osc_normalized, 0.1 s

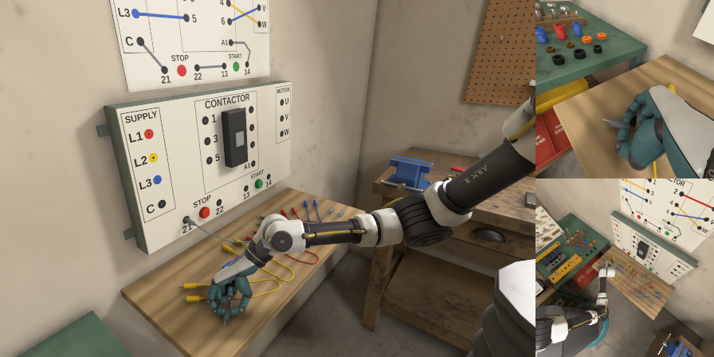R 493 -375 1, 13 48 -87, 97 -26 0, 1, tips 18 35 106, 19 56 108, 7 45 63, -11 43 56, -22 41 51. Base. Camera 471 105 549, -14 -90 -41, -99 16 -2

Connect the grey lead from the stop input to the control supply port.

[-0.025, 0.027, 0.039, 0.000, 0.000, 0.000, 1.00, 0.000, 0.000, 0.000, 0.000, 0.000, 0.000, 0.000, 0.000, 0.000, 0.000, 0.000, 0.000, 0.000, 0.000, 0.000, 0.000, 0.000, 0.000]
